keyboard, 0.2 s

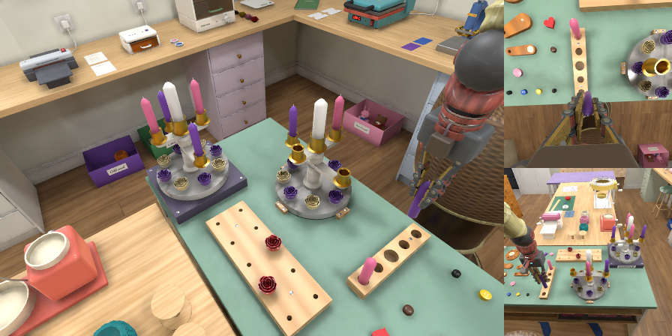R 320 479 393, 0 100 -1, -57 1 82, 18. Camera 639, -5 70 71, 100 7 0

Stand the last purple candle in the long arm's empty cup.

> a30 r33 w18 x7
